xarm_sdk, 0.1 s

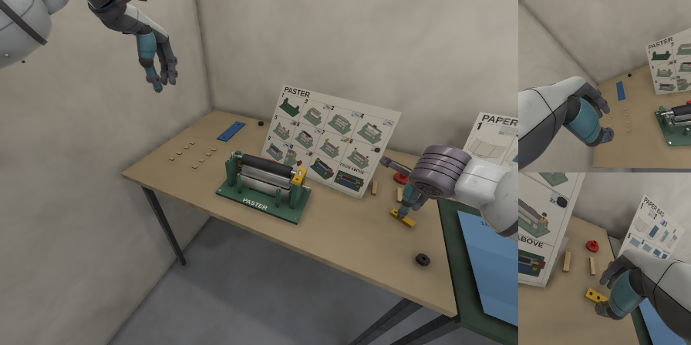R 704 -369 855, 1 -1 -100, 70 -71 1, 40, tips 21 28 154, 34 88 155, 9 89 154. L 776 345 1167, 0 0 -100, -100 0 0, 34, tips 22 -31 153, 33 -85 155, 9 -85 155. Base. Head 8 41. Camera 232 12 1356, 75 11 -66, 14 -99 0
right.set_servo_cartesian([703.9, -369.3, 855.0, 179.2, 0.2, 44.4])
right.set_gripper_position(285)
right.move_thumb(21.1, 28.1, 153.7)
right.move_index(33.7, 88.3, 154.6)
right.move_middle(9.3, 88.6, 154.3)
left.set_servo_cartesian([776.0, 345.0, 1167.3, -179.8, 0.0, -90.2])
left.set_gripper_position(240)
left.move_thumb(21.8, -30.7, 153.4)
left.move_index(33.5, -84.7, 154.8)
left.move_middle(9.0, -84.6, 154.9)
base.move(0.0, 0.0, 0.0)
head.move(8.0, 41.0)

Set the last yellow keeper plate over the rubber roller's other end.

right.set_servo_cartesian([704.9, -369.2, 828.0, 179.0, 0.2, 44.4])
right.set_gripper_position(286)
right.move_thumb(21.2, 28.0, 153.7)
right.move_index(33.6, 87.8, 154.6)
right.move_middle(9.4, 88.6, 154.4)
left.set_servo_cartesian([776.3, 344.8, 1167.3, -179.8, 0.0, -90.2])
left.move_thumb(21.7, -30.3, 153.4)
left.move_index(33.6, -84.7, 154.9)
left.move_middle(8.7, -84.9, 155.1)
base.move(0.0, -0.1, 0.0)
